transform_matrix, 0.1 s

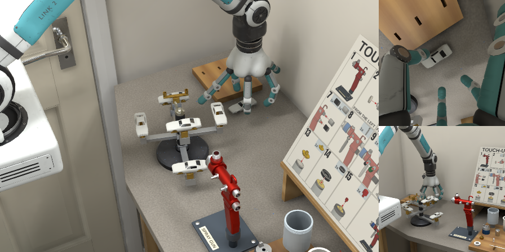R 663 78 50, 0 0 -100, 10 -99 0, 80, tips 0 -48 147, 112 -36 129, 28 39 147, -28 39 146, -112 -36 130. Base. Camera 68 -989 1030, 28 70 -66, 91 -41 -4
matrix: 0.995 0.101 0.000 0.663 0.101 -0.995 0.000 0.078 0.000 0.000 -1.000 0.050; gripper: 0.080; thumb: 0.000 -0.048 0.147; index: 0.112 -0.036 0.129; middle: 0.028 0.039 0.147; ring: -0.028 0.039 0.146; little: -0.112 -0.036 0.130
base: 0.000 0.000 0.000

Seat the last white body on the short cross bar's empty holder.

matrix: 0.995 0.101 0.000 0.662 0.101 -0.995 0.000 0.078 0.000 0.000 -1.000 0.053; index: 0.113 -0.037 0.129; middle: 0.029 0.038 0.147; ring: -0.028 0.038 0.146; little: -0.114 -0.037 0.128
